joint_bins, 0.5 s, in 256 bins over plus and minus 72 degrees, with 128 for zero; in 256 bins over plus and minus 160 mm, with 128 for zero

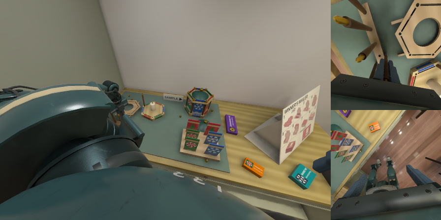R joints 120 41 -88 119 -60 97 -99, 330 -125 398, 0 0 -100, 0 -100 0, 110. L joints 108 118 -125 99 -102 72 -98, 199 601 83, 0 1 -100, 99 11 0, 11. Torso joints 482. Base. Head 48 44. Camera 84 61 594, 48 54 -69, 74 -67 0

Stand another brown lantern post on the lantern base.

128 128 128 128 128 128 128 255 130 128 136 131 129 139 129 0 128 128 128 128 128 128
